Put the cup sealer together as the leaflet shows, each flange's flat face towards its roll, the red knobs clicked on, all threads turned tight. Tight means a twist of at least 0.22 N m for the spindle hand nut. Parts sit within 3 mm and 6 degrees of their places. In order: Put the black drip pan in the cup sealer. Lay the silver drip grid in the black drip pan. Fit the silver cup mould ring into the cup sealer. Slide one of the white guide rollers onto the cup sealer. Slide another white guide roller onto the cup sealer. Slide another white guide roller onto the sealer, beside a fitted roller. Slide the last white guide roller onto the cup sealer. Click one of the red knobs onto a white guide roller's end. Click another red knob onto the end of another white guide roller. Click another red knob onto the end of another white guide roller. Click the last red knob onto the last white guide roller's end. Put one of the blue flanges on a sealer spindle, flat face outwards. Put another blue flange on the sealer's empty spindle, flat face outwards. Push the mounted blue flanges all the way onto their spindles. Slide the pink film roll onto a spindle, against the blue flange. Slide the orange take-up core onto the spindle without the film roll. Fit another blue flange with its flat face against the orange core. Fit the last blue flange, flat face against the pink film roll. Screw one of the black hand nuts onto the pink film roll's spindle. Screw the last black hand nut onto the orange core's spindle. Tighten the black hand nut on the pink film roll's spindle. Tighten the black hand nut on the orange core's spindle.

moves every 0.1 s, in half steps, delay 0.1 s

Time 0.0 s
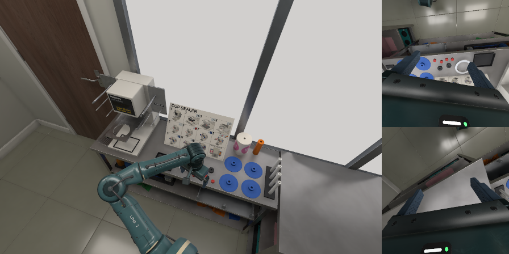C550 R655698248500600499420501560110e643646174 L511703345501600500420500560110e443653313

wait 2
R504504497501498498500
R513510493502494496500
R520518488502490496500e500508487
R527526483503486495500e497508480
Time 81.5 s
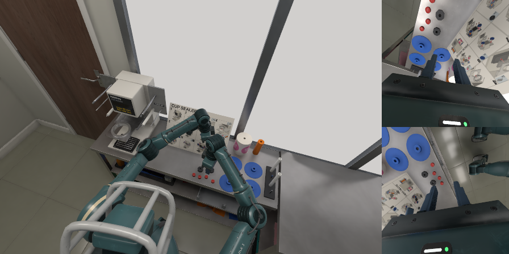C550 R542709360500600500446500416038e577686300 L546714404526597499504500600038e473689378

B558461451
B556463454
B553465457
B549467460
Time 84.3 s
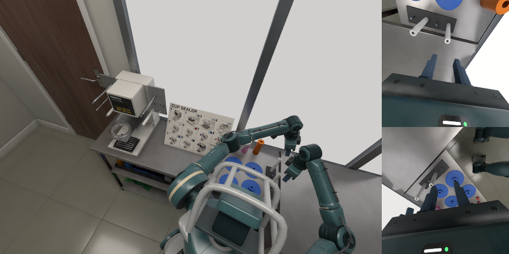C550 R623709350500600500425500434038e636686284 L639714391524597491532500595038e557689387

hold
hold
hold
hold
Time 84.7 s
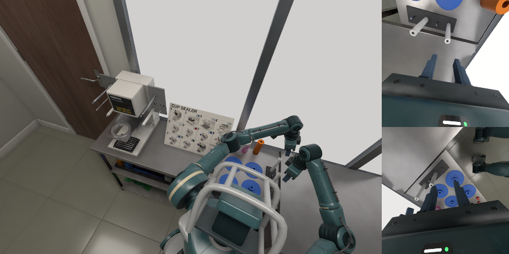C550 R623709350500600500425500434038e636686284 L639714391524597491532500595038e557689387

hold
hold
hold
hold
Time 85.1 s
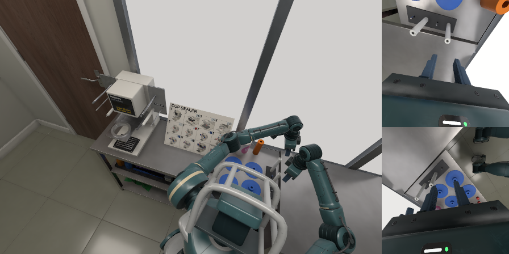C550 R623709350500600500425500434038e636686284 L639714391524597491532500595038e557689387

hold
hold
hold
hold
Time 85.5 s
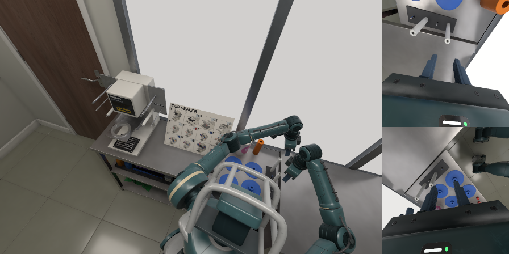C550 R623709350500600500425500434038e636686284 L639714391524597491532500595038e557689387

hold
hold
hold
L500508500
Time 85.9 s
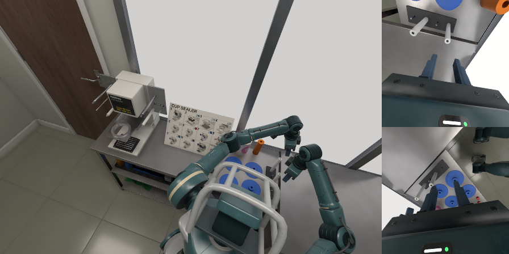C550 R623709350500600500425500434038e636686284 L639714391524597491532500595038e557689387

L500518500
L500534500
L500550500
L502564501
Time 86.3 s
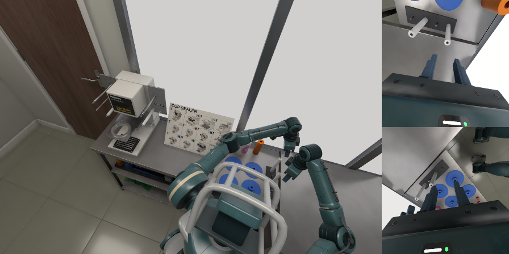C550 R623709350500600500425500434038e636686284 L639719391524597492532500595038e556694388

L502572501
L500574500
L500568500
L500554500
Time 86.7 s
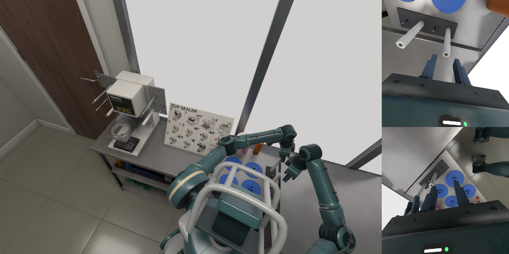C550 R623709350500600500425500434038e636686284 L639732391524597492531500595038e554700388

L500540500
L500522500
L500510500
hold
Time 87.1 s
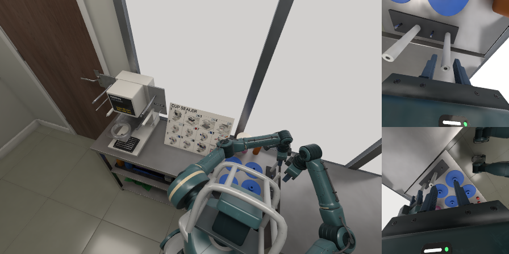C550 R623709350500600500425500434038e636686284 L639741391524597492532500595038e553705388

hold
hold
hold
hold
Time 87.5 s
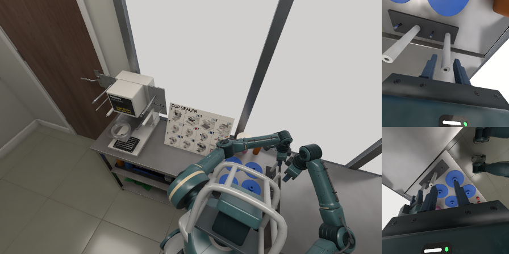C550 R623709350500600500425500434038e636686284 L639741391524597492532500595038e553705388

hold
hold
hold
hold
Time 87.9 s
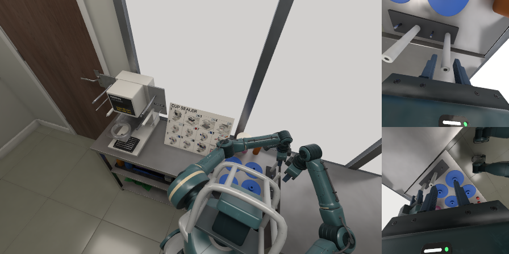C550 R623709350500600500425500434038e636686284 L639741391524597492531500595038e553705388

L500500500500500500462
hold
hold
hold
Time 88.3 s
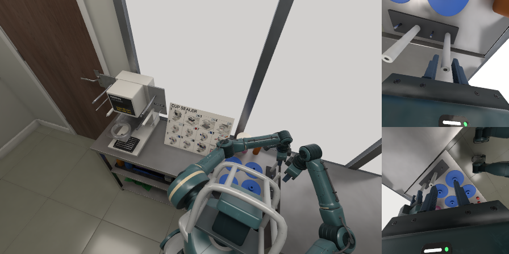C550 R623709350500600500425500434038e636686284 L639741391524597492531500595027e553705388

hold
hold
hold
hold
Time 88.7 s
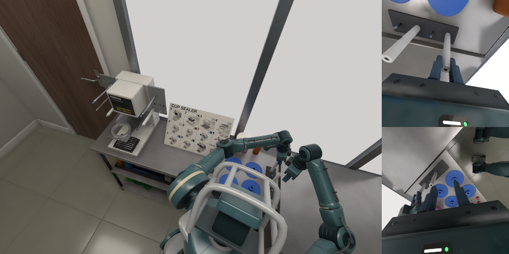C550 R623709350500600500425500434038e636686284 L639741391524597492531500595017e553705388

hold
hold
hold
hold
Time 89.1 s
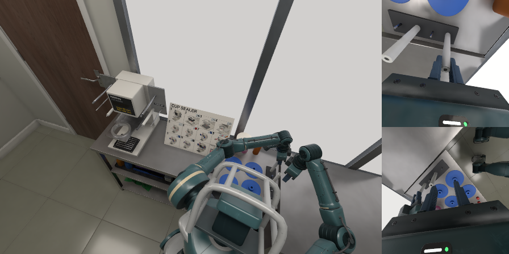C550 R623709350500600500425500434038e636686284 L639741391524597492531500595017e553705388

hold
hold
hold
hold
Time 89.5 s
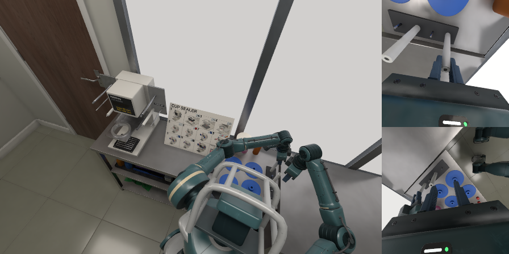C550 R623709350500600500425500434038e636686284 L639741391524597492531500595017e553705388

hold
L500490500
L500478500
L502456501
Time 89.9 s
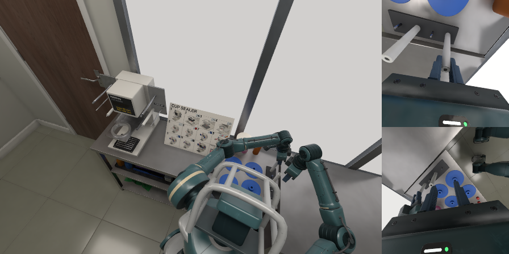C550 R623709350500600500425500434038e636686284 L639741391524597492531500595017e553705388

L500438500
L498420504
L494416508
L483418523e497448510
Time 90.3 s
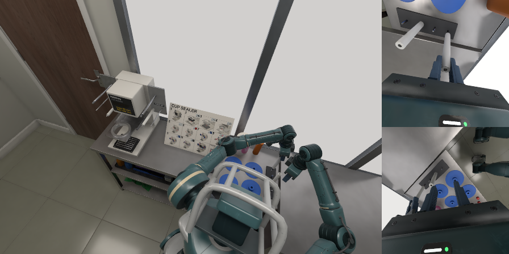C550 R623709350500600500425500434038e636686284 L639729391524597492531500595017e555699388

R501504503 L470426538
R505522521496498503500e493490510 L459440555
R512542541494496506500e485480519 L453452561
R521560559e477478531 L460468553
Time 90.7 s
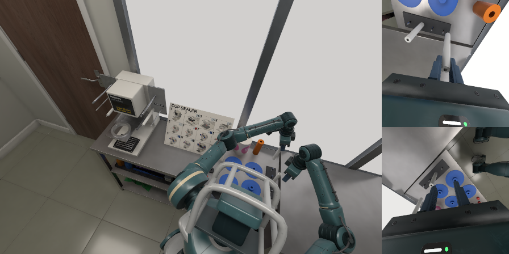C550 R624711352499600499425499434038e635685285 L633713399525597492532500595017e552690391

R525570568500500500500e468492539 L474478536
R522560560505502496500e470502538 L489490517
R516542543506502494500 L496496507
R510522524505502496500
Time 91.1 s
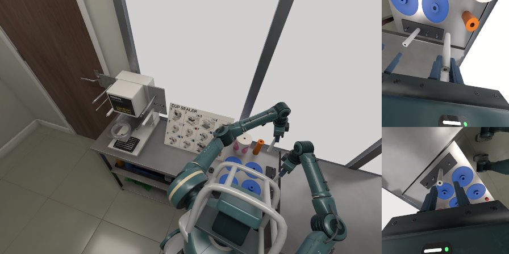C550 R628724364498600498426497433038e629683292 L627708407525597491532500595017e548687394

hold
hold
hold
hold
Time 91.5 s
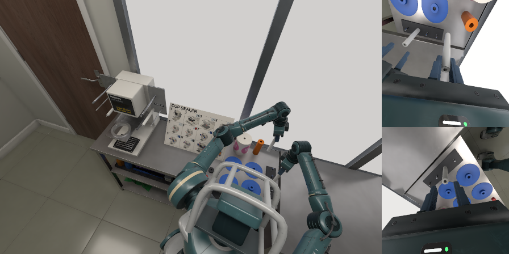C550 R630726367500600500425500434038e628684294 L627708407524597492532500595017e548687394

hold
hold
hold
hold
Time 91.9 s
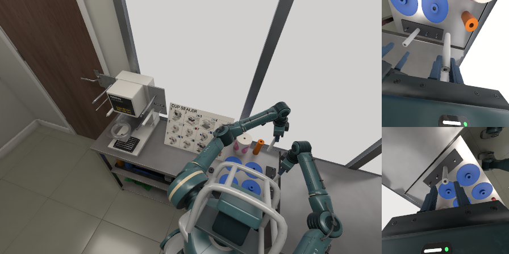C550 R630726367500600500425500434038e628684294 L627708407525597492532500595017e548687394

hold
hold
hold
hold
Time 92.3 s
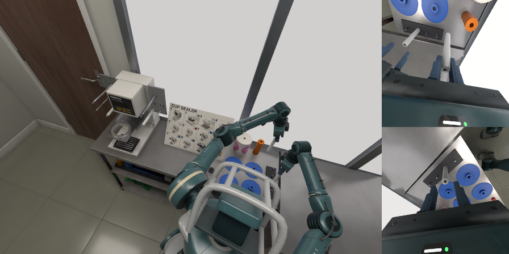C550 R630726367500600500425500434038e628684294 L627708407525597492532500595017e548687394

hold
hold
R500508500
R500520500
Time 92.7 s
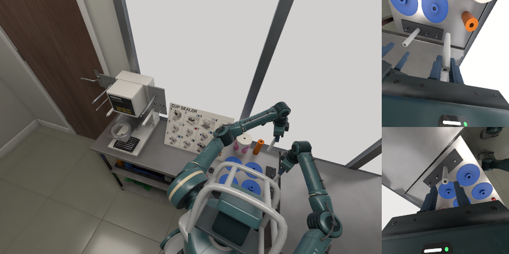C550 R630726367500600500425500434038e628684294 L627708407525597492532500595017e548687394

R500538500
R500552500
R500556500
R500550500
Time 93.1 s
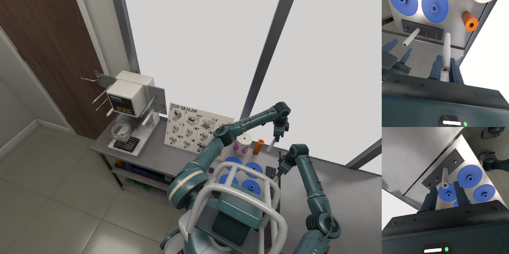C550 R630735367500600500425500434038e629689293 L627708407525597492532500595017e548687394

R500532500
R500518500
hold
R500502500
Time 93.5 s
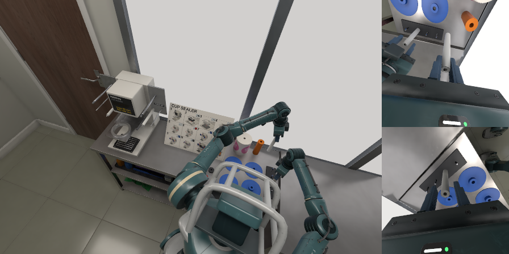C550 R630741367500600500425500434038e629692293 L627708407525597492532500595017e548687394

hold
hold
hold
hold
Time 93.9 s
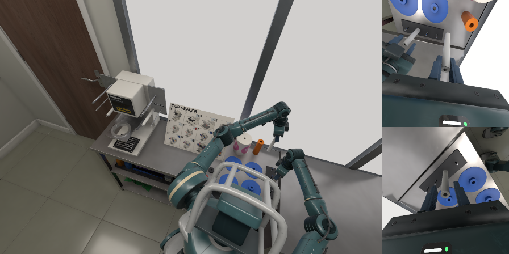C550 R630741367500600500425500434038e629692293 L627708407525597492532500595017e548687394

hold
hold
hold
hold
